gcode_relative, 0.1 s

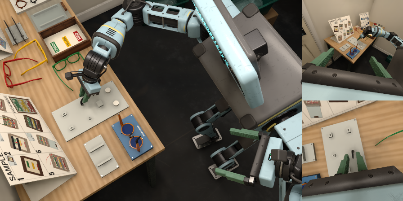R 638 -299 63, 46 5 -89, 11 -99 0, 22. L 337 213 398, 59 -68 -42, -77 -63 -6, 110. Base. Camera 592 323 1122, -17 -41 -90, -90 43 -2

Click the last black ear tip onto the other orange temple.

T1 G91 G1 X3.6 Y-0.4 Z-5.8 A0.0 B0.0 C0.0 S17.3
